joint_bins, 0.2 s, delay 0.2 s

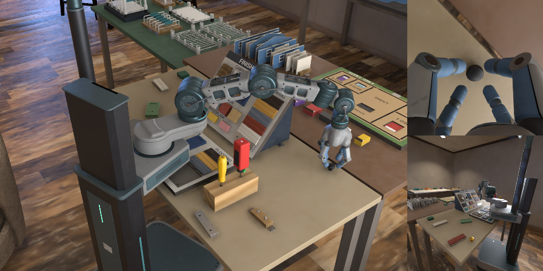R joints 24 37 65 44 0 71 47, 471 -537 48, 0 0 -100, -31 -95 0, 45, tips 0 -32 157, 32 0 157, 0 32 157, -32 0 157. Torso joints 574. Base. Camera -897 -1003 1137, 64 51 -58, 62 -79 -1

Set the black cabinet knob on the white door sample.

127 129 130 128 128 126 128 72 128 128 128 128 128 128 128 128 128 128 128 128 128 128 128 128
